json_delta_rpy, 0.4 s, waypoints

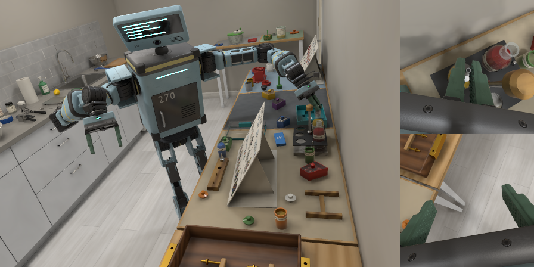R 518 -438 1200, 63 -13 -77, -19 -98 1, 90. L 570 528 1042, 62 11 -78, 17 -99 -1, 8. Base. Camera 1569 -469 1682, -83 32 -45, 43 88 -17

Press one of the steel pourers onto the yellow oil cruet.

{"right": {"position": {"x": 0.2, "y": 0.1, "z": -0.2}}, "left": {"position": {"x": -0.3, "y": -0.9, "z": 0.0}, "rotation": {"roll": 0.2, "pitch": 0.5, "yaw": 0.0}, "grip": 0.21}, "base": {"forward": -0.1, "left": 0.1, "turn_left": 0.0}}
